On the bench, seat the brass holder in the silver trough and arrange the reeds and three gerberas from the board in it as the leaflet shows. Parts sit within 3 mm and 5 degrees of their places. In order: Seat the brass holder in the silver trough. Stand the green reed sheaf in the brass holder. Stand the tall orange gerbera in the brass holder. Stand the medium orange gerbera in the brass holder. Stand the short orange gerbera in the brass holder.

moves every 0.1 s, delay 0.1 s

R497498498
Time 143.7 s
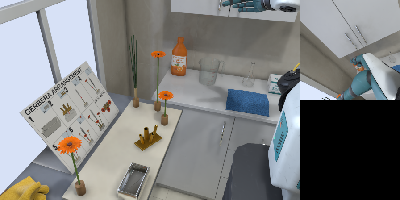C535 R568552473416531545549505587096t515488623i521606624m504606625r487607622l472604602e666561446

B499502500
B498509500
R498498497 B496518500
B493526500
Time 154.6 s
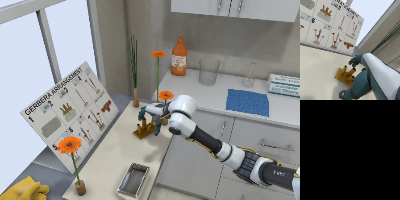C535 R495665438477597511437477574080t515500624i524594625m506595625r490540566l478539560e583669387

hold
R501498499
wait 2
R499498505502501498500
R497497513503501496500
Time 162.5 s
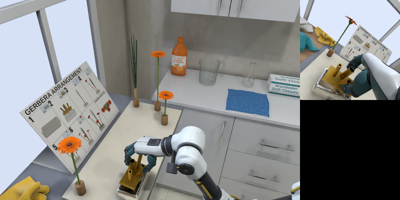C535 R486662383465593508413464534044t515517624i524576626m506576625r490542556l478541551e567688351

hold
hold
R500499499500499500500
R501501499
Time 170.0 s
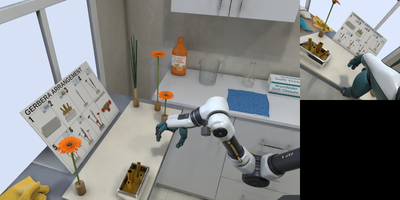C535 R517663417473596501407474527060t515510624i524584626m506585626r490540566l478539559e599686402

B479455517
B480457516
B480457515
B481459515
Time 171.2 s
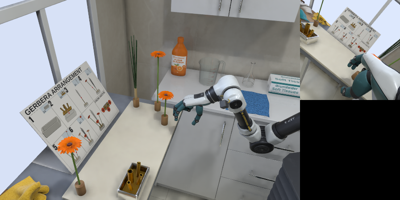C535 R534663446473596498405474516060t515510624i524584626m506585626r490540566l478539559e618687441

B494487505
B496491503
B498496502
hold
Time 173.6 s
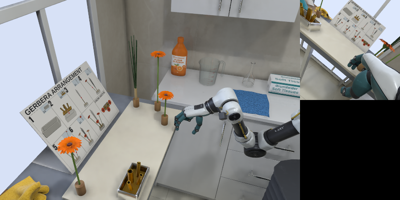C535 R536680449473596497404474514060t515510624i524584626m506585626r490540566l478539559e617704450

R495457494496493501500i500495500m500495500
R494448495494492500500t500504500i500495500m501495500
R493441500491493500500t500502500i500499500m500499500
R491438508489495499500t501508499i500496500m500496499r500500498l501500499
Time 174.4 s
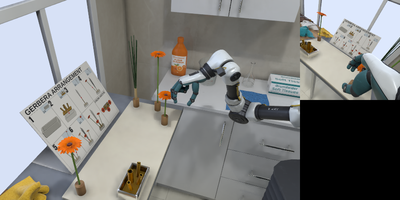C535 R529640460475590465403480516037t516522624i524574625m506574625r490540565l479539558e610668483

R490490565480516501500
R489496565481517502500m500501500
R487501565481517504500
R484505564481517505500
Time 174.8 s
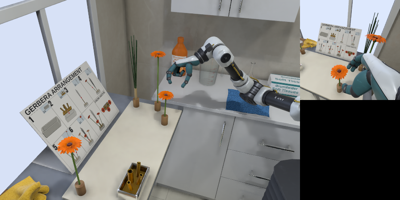C535 R524637483466580450409485539043t515518624i524576625m506576626r490540566l479539560e624657494

R480509562481516507500
R475514557480516508500
R468521549480515510500
R462529538480514511500
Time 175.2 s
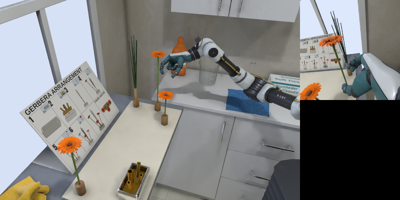C535 R515641508447559439421492561043t515518624i524576625m506576625r490540566l479539560e622659492

R459535523481512512500
R458538509483509512500
R464536497487506510500
R471530491490504507500
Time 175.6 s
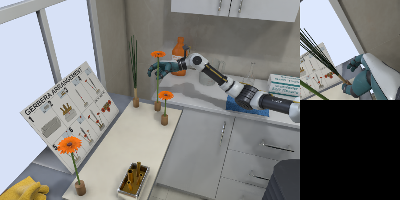C535 R497654517431533436432498573043t515518624i524576625m506576625r490540566l479539560e610667484

R479523489493503505500
R485515490496502504500
R493507494498502502500
R498501497499501501500
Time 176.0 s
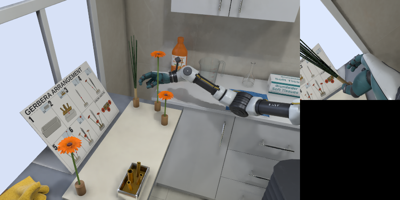C535 R489663514427522436434500575043t515518624i524576625m506576625r490540566l479539560e605670479

hold
hold
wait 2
R502498497
hold
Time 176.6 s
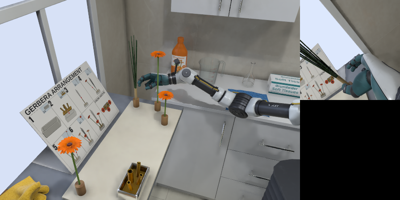C535 R488663514426521436435500576043t515518624i524576625m506576625r490540566l479539560e605670479

hold
hold
R497498495t500505500i500495500m500495500
R492499490
R487501486i500495500m500495500
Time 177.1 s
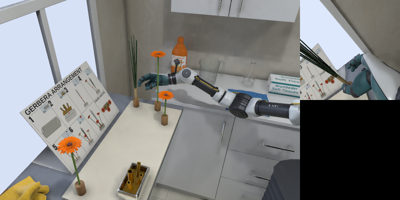C535 R487664512426521436434500576037t515521624i524573625m506573626r490540566l479539560e604670478

R486502485t500503500i500495500m500495500
R487502486t500503500
R489500488
R493500491m500498499
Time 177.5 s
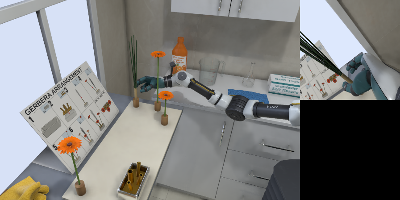C535 R481665507426521436434500575029t516524624i524568625m506568626r490540566l479539560e599671473

R497499494t500507498i499496499m500496498r500500498l500500498
R500498497t500502500i500499500m500499500r500500499l500500499
Rt500507499i500496499m500497499r500500498l500500498
Rt501511498i500495499m500495499r500500497l501500497
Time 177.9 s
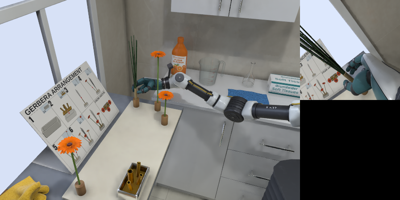C535 R479666506426521436434500576022t516528623i523566625m506566625r490540565l479539559e598671472

R501498498t499497501i500502501m500502501r500500501l500500501
Ri500504501
R501498498501500500500t499498502i500498501m500498501r500500503
hold
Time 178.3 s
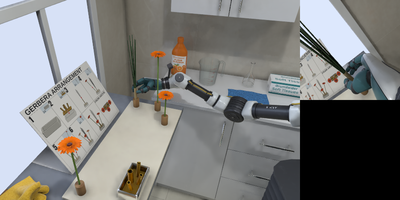C535 R479666506426521436435500576024t515528624i523567625m506566625r490540565l478539559e598671472

Rt500506500
Rt500506500i500494500m500495500
Rt500505500i500495500m500496500
Rt500505500i500494500m500496500
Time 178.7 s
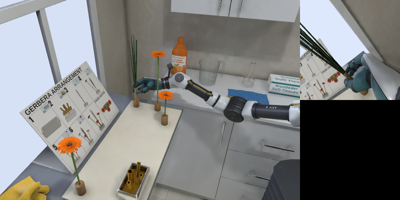C535 R479666506426522436434500576010t515534625i524559626m506559625r490540566l478539559e597671472

Rt500504499i500498499m500499499
Rt501510496i499496498m500497498r500500498l501500499
Rt502517494i498493497m500494497r500500497l501500497
Rt502518494i498491497m500492497
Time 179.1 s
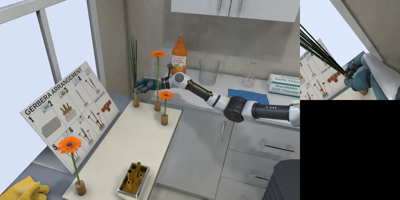C535 R479666506426522436434500576008t515535624i524558626m506559625r490540565l479539559e598671472

Rr500500497
R501496498r500500497l501500498
R502493498m499492496l501501498
R502489498499500501500r500500497l500501498
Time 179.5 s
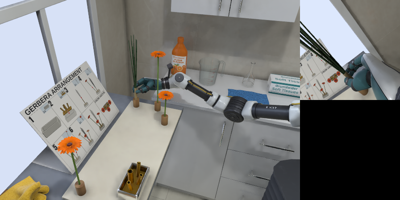C535 R479665506426521436434500576007t515536624i523558626m507559625r490540561l479540555e597670472

R502485499l500500498
R502480499r500501497l500500498
R502477498
R502475498r500501498l500501498
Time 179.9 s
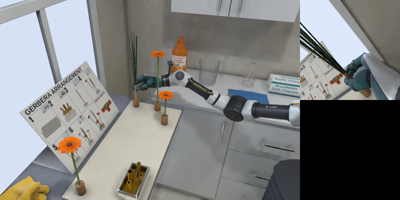C535 R479660506426520436435500576007t515536624i523558626m506558625r490540558l479540553e597669473

R501477498
R501482499
R501489498r499501499l500501499
hold
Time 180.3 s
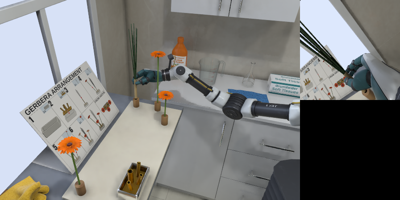C535 R479652506426520436435500576007t515536624i523558626m506558625r490541557l478541552e596666473

hold
Rr500502499
R502498499
R502492501
R503482504501500499500
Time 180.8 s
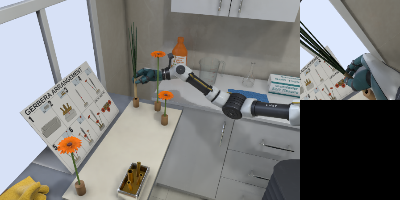C535 R479652506426520436434500576007t515536624i523558626m506558625r490543556l478542551e595666473

R503468506
R504456508501500499500
R504448508502500498500
R503442505
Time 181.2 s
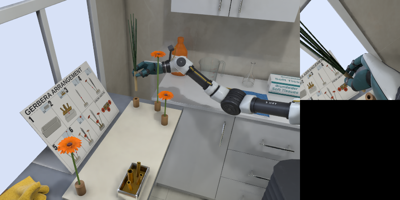C535 R480639509426522436434500575007t515536624i523558626m506558625r490543556l478542551e591655473

R501442498501499499500
R500441491501497499500
R499444481501496499500
R498449470501495499500
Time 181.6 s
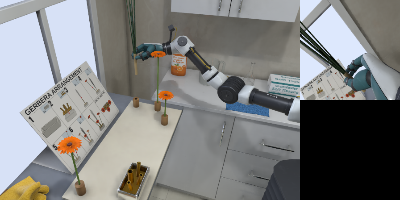C535 R480613507429525434432500573007t515536624i523558626m506558625r490543556l478542551e585636470

R496459461501494499500
R495468453501493500500
R494478447500492500500
R494488444499491500500
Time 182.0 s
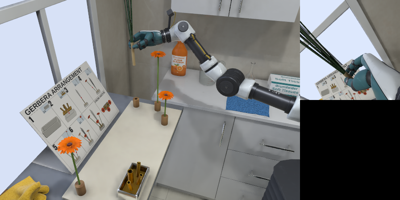C535 R478600492435526428426500567007t515536624i523558626m506558625r490543556l478542551e580632463

R495497444499491501500
R496503443499490501500
R497509443499490501500
R498513444499490501500
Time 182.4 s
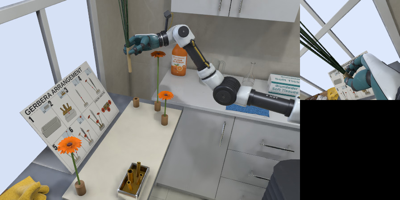C535 R475600469445525420418500557007t515536624i523558626m506558625r490543556l478542551e576641456

R499518445499490501500
R500520447499490501500
R501524448499490501500
R502526450500491501500
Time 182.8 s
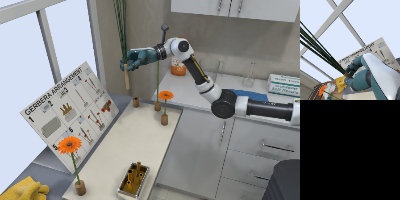C535 R475610444457523412410500544007t515536624i523558626m506558625r490543556l478542551e575653449

R503528451500491500500
R505530453500491500500
R506531453500491501500
R506531453500491501500
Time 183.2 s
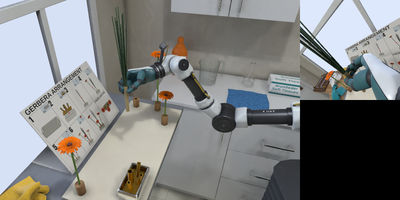C535 R476621427467523408406500534007t515536624i523558626m506558625r490543556l478542551e575665441

R506530452500491501500
R506530452500492500500
R506528452500494500500
R505525453501494500500
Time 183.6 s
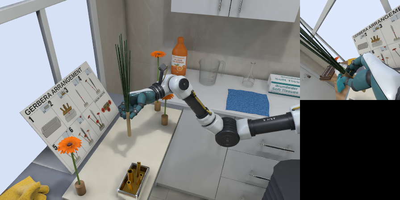C535 R479634407478522405403499523007t515536624i523558626m506558625r490543556l478542551e578675430

R503520457501495501500
R502515463501496501500
R502512469
R501507477500498500500
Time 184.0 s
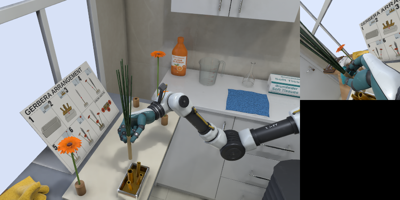C535 R480643390483523404401498517007t515536624i523558626m506558625r490543556l478542551e579679419

R501504485
R501501493
hold
hold
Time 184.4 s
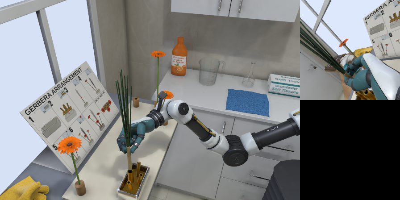C535 R480645385485523404401498515007t515536624i523558626m506558625r490543556l478542551e579679416

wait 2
R501499498t501516494m499493498
R502502498501500501500
R502504499
R502504499500500501500
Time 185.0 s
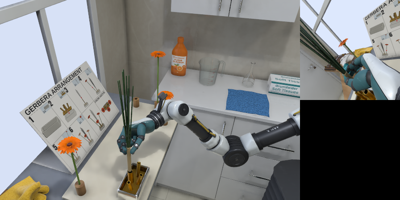C535 R480647385485523404401498515007t515536624i523558626m506559626r490543556l478542551e580680416

R501504499
R501504499
R501504499
R501504499
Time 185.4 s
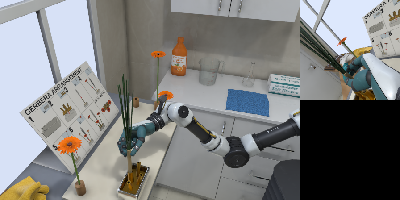C535 R480649385484523404401497515007t515536624i523558626m505558626r490543556l478542551e581682416

R501505499
R501505499
R501504499
R501504499
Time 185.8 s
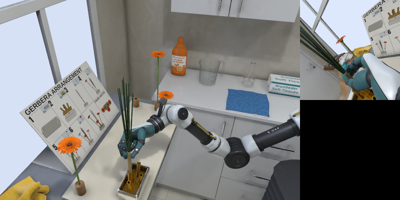C535 R480651385484523404401497515007t515536624i523558626m505558626r490543556l478542551e581683416

R501504499
R501504498
R501504498m500492496
R501504499
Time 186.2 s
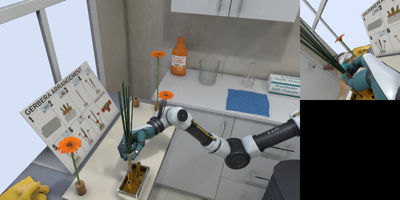C535 R480654385484523404401497515007t515536624i523558626m506558626r490543556l478542551e582684416

R501505499
R501504499
R502504499
R502504499
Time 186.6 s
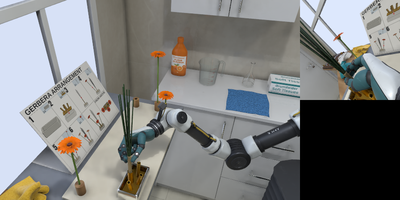C535 R480657385484523404401497515007t515536624i523558626m506558625r490543556l478542551e583685416

R501504499
R501504499
R501504499
R501505499
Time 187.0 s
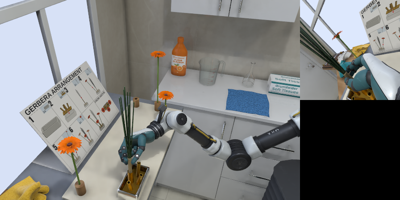C535 R480659385484523404401497515007t515536624i523558626m506558625r490543556l478542551e584686416

R501505499
R501504499
R501503499
R501502499
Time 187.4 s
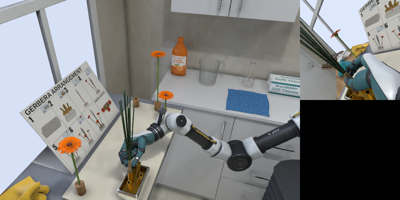C535 R480661385484523404401497515007t515536624i523558626m506558625r490543556l478542551e584687416

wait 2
Rt501511497i499494498m500495498
Rt500502499i500499499m500499499
Rt500498500i500502500m500501500
Rt500497500i500504500m500504500
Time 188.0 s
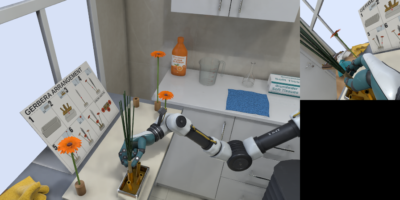C535 R480661385484523404401497515009t515535624i524559626m506559625r490543556l478542551e585687416

Rt499494500i500507500m500507500r500499501l500500501
Rt499485500i500514500m500515500r500498504l500498504
Rt500488500m500512500l500499503
Ri500507500m500507500r500498506l501498505
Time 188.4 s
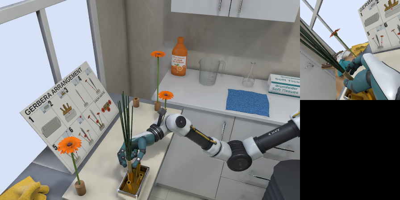C535 R480662385484523404401497515029t515525625i524569626m506570625r490542558l478541553e585687416

Rr500500504l500500503
Rr500500504l500500503
R502497502500501500500r500500502l500500502
R505493511500503500500r500500502
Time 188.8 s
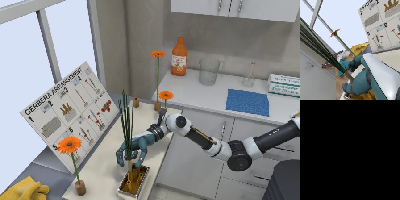C535 R480662385484523404401497515038t515520624i524573626m506574625r490541563l478540557e585687416

R510487523500506500500r500500502
R516479534500512501500r500500502l501500501
R521473540499517501500
R525468544499521501500
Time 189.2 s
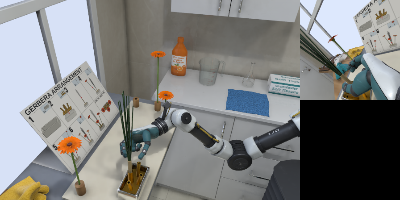C535 R484656397472522407404497528038t515520624i524573626m506574625r490541566l479540559e589692421

R527467545499522501500l500499501
R527467547499522501500
R527468548498522501500
R527469550498523501500
